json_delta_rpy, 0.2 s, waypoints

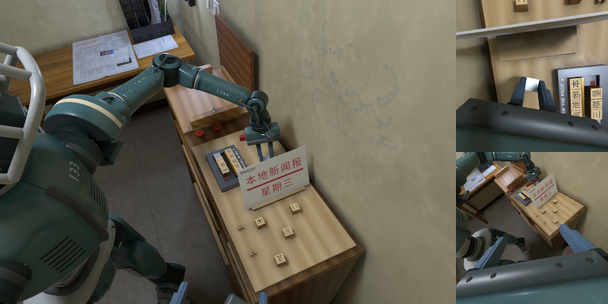R 429 -96 1230, -10 76 -64, 99 5 -10, 110. L 453 450 923, 17 -24 -96, -97 -23 -11, 25. Base. Camera 497 -215 1697, -18 65 -74, 98 17 -8

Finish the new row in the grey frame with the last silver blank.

{"right": {"position": {"x": 0.1, "y": -0.1, "z": -0.1}}, "left": {"position": {"x": -40.6, "y": -18.4, "z": 8.1}, "rotation": {"roll": 7.0, "pitch": -4.3, "yaw": 6.2}, "grip": 0.00}, "base": {"forward": 0.1, "left": -0.2, "turn_left": 0.0}}
